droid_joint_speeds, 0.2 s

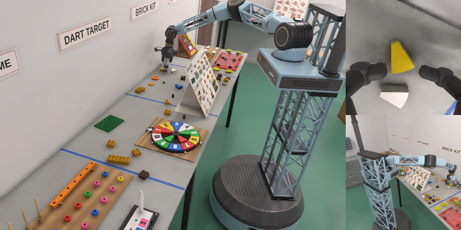R joints 72 84 57 70 107 -56 -96, 676 -581 14, 10 -4 -99, -3 -100 4, 47, tips 0 -36 158, 30 122 159, 0 34 160, -30 124 157. Torso joints 631. Base. Camera 674 1365 826, -3 -85 -53, -100 0 6

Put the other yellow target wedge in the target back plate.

[0.00, 0.00, 0.00, 0.00, 0.00, 0.00, 0.00, 0.73, 0.000, 0.022, 0.000, 0.000, -0.005, 0.004, 0.000, -0.022, -0.005, 0.000, 0.000, 0.000, 0.000, 0.000, 0.000, 0.00]
